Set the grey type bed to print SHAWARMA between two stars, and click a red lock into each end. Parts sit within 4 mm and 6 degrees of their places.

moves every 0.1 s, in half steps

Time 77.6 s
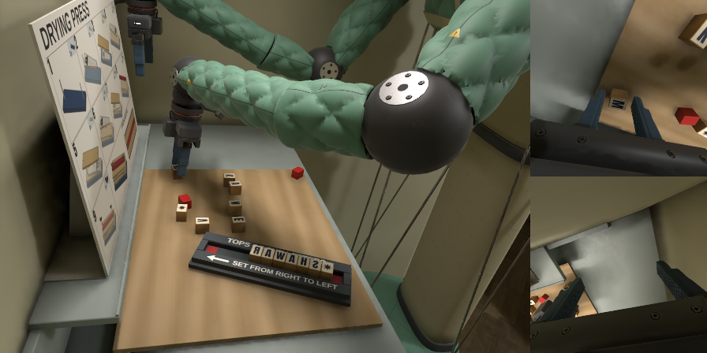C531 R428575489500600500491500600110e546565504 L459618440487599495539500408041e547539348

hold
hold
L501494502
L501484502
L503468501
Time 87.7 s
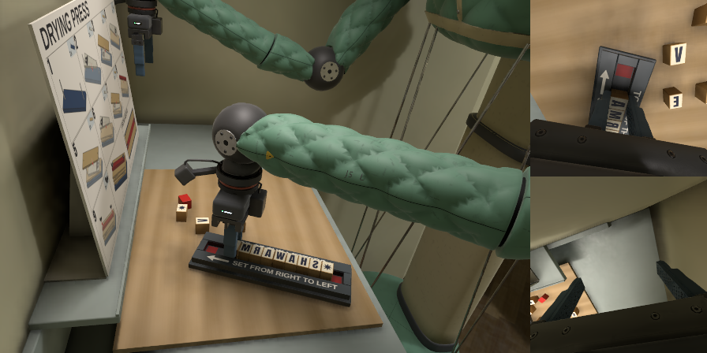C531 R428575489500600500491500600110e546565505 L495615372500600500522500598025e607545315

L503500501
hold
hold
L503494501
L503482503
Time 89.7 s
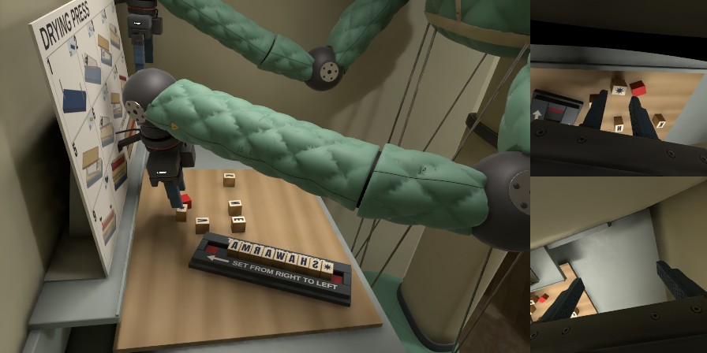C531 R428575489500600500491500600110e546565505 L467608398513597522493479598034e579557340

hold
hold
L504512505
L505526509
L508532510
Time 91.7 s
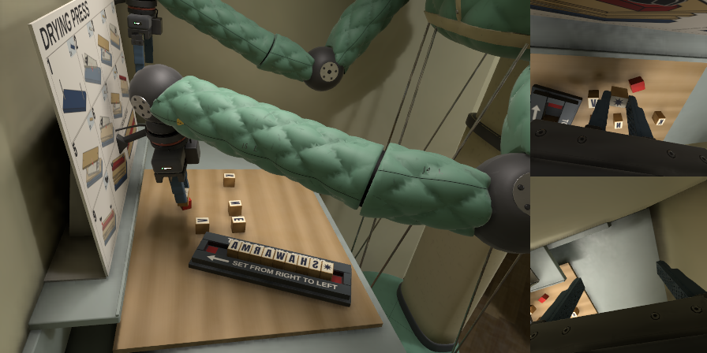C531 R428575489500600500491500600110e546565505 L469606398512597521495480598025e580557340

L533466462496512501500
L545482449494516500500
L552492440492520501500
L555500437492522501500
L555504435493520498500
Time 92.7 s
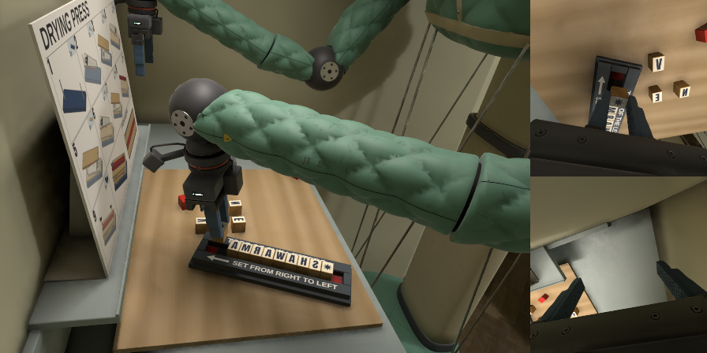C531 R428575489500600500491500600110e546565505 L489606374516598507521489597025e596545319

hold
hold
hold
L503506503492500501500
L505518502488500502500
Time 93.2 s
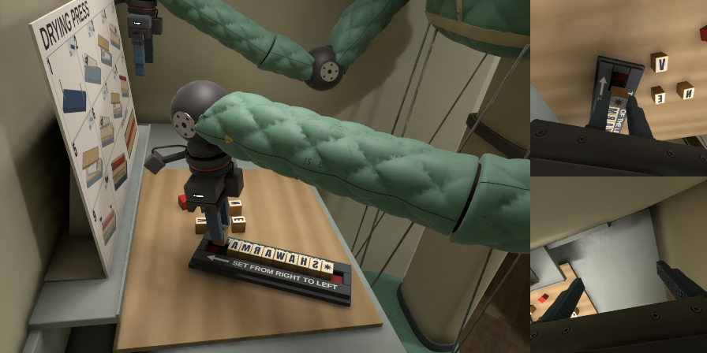C531 R428575489500600500491500600110e546565505 L490608374515599504521493597025e596545319

L505522502491502503500
L505522502496502501500
L507518502
L506516500
L506510500
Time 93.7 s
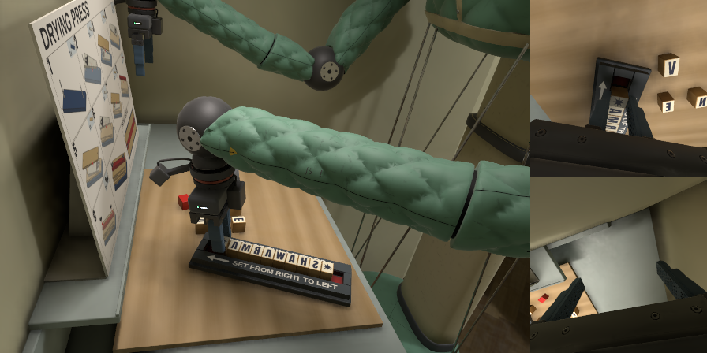C531 R428575489500600500491500600110e546565505 L491614373514599501522496597025e597547320

L505504502500500500516
L503500503
hold
hold
L503494501
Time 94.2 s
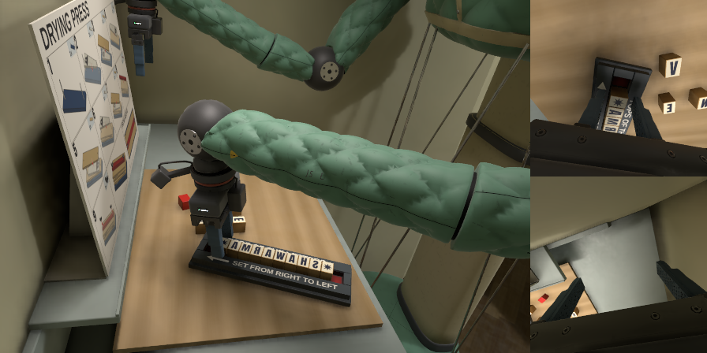C531 R428575489500600500491500600110e546565505 L491615374515599501522495597041e598547320

L503484501
L503472503
L505462509
L509460518501502502500
L521468539501506502500
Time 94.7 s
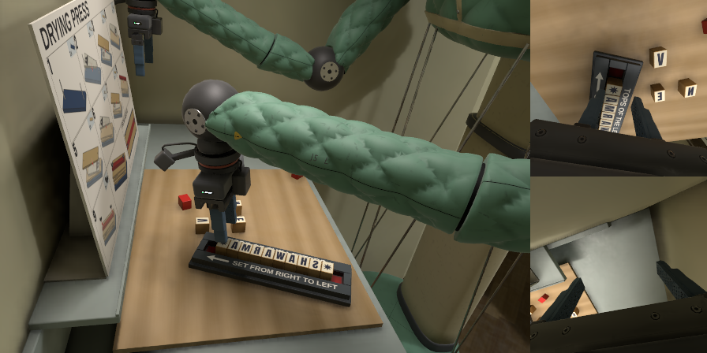C531 R428575489500600500491500600110e546565505 L492607376514599501523495597041e598546318

L534480562501510502500
L546488590501514504500
L554494604502518506500
L558498611500518506500
L559498613500518506500
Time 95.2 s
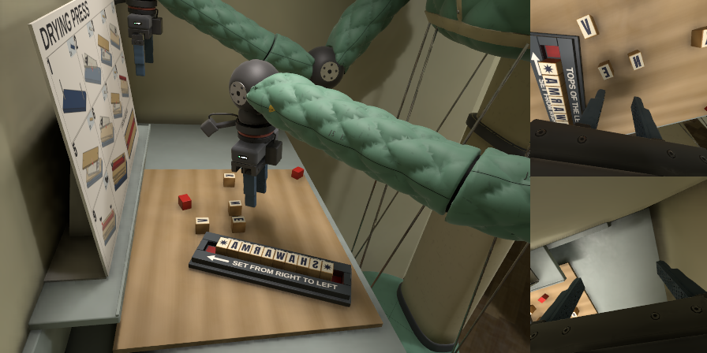C531 R428575489500600500491500600110e546565505 L506605401509600500537496593041e600551323

L558500611502518506500
L560504614502520506500
L558508611500518506500
L558508611500518506500
L561510612502518506500
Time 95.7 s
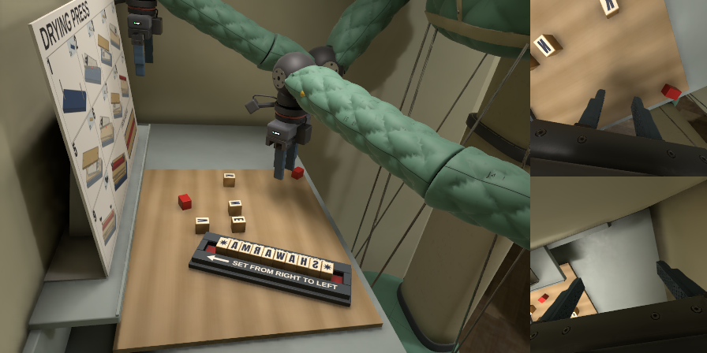C531 R428575489500600500491500600110e546565505 L521608432503600500553498584041e600560334

L557510607501518504500
L549510591500516504500
L538510573500512504500
L526508548501508502500
L517506530501506502500
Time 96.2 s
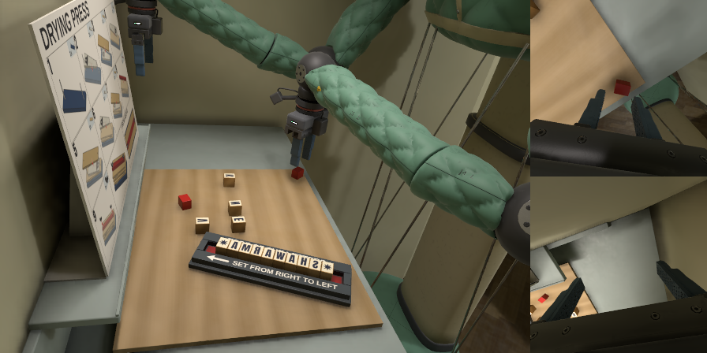C531 R428575489500600500491500600110e546565504 L531611451500600500563500578041e599568345

L507502514
L505498507500500500500
hold
hold
L501512502
L501524502
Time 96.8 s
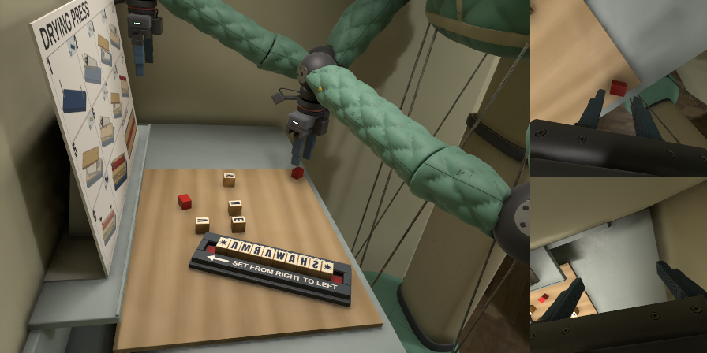C531 R428575489500600500491500600110e546565504 L532612452500600500563500577041e599569346

L503528501
L503526501
L503520501
L501510502
L501502502
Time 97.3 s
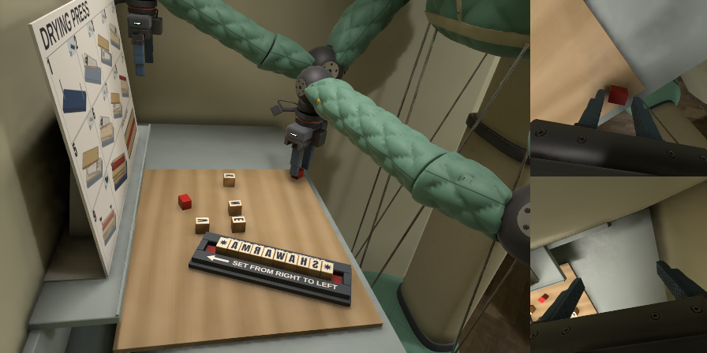C531 R428575489500600500491500600110e546565504 L532618452500600500563500577041e600570347

hold
L501498502500500500460
hold
hold
L503498501
hold
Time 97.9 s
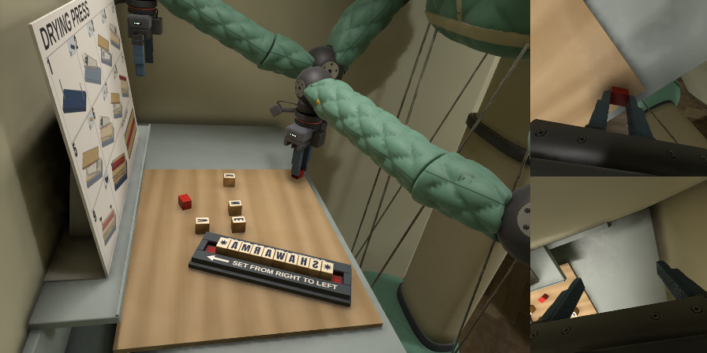C531 R428575489500600500491500600110e546565504 L532619452500600500563500577025e600569347

hold
L503496501
L503484501
L501468502e482494496
L501450497500498500500
L503440486
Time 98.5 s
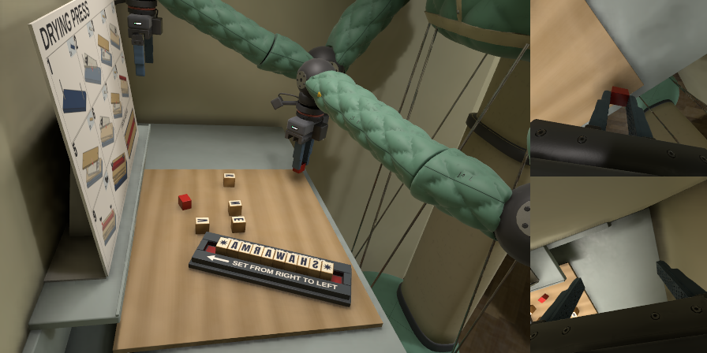C531 R428575489500600500491500600110e546565504 L532612451500600500563500578025e599568345

L508452465500494500500
L510466441500490500500
L512480417499488498500
L514486399497486499500
L514492394498484501500
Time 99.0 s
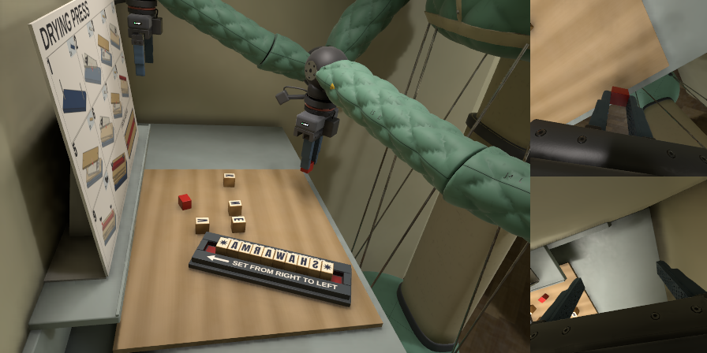C531 R428575489500600500491500600110e546565504 L534604433500600500555500583025e606560331

L514494394500484500500
L514496394500484500500
L513498393498484501500
L514500394498484501500
L514500394500484500500
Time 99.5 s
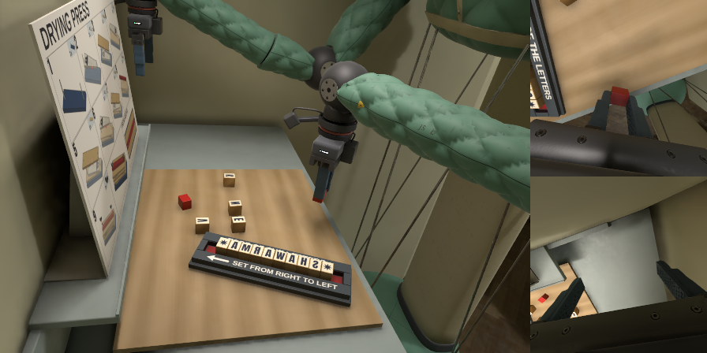C531 R428575489500600500491500600110e546565505 L537604403500600500542500591025e622543310

L515502390500484500500
L515504390498484501500
L514506394498484501500
L515506403500484500500
L513506414500486500500
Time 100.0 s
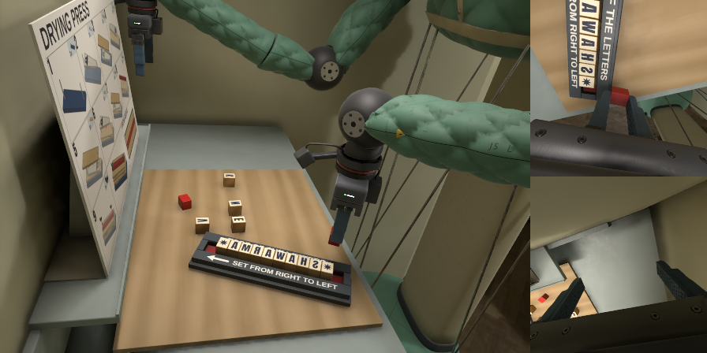C531 R428575489500600500491500600110e546565505 L541606374500600500528500596025e634520295

L509504433500490500500
L507502455498494501500
L505502475498496501500
L503500490
hold
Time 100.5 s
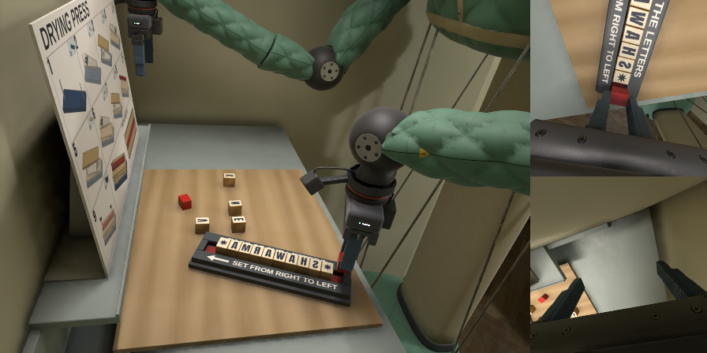C531 R428575489500600500491500600110e545565505 L542608362500600500522500598025e637510290

hold
hold
L501510504
L501520502499500498500
L499520503
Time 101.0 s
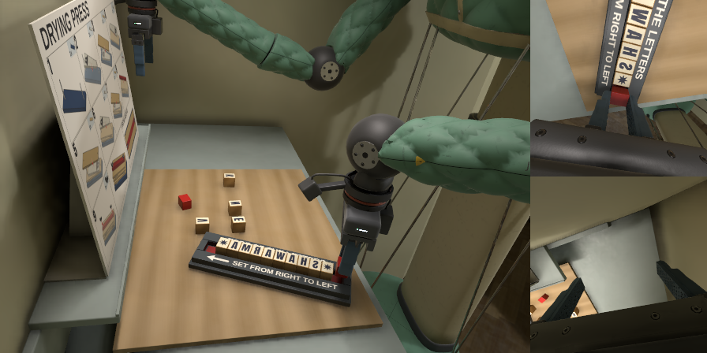C531 R428575489500600500491500600110e546565505 L542611362501600499522500598025e637512291

L497514503
L497506503
L497502503
L499508503
L501514502
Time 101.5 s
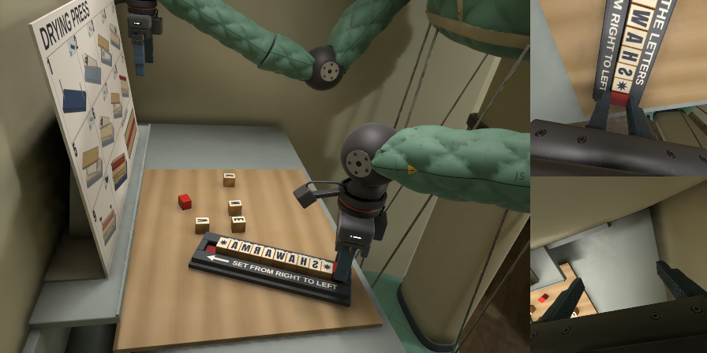C531 R428575489500600500491500600110e546565505 L541614362501600499522500598025e636515293

L501518502
L501522502
L501526502
L501536502
L501538502
